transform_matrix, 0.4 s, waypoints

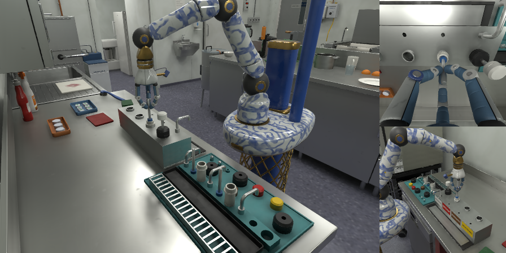R 466 -238 1095, 1 0 -100, 65 76 0, 4, tips 0 -8 146, 10 6 146, -9 5 147. Base. Camera 993 511 1429, -64 -63 -43, -70 72 -1
matrix: -0.757 0.653 0.006 0.466 0.653 0.757 -0.001 -0.238 -0.006 0.003 -1.000 1.095; gripper: 0.004; thumb: 0.000 -0.008 0.146; index: 0.010 0.006 0.146; middle: -0.009 0.005 0.147
base: 0.000 0.000 0.000

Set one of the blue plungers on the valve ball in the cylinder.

matrix: -0.757 0.654 0.005 0.465 0.654 0.757 -0.001 -0.238 -0.005 0.003 -1.000 1.055; gripper: 0.000; thumb: 0.000 0.001 0.141; index: -0.004 -0.001 0.138; middle: 0.006 -0.001 0.139
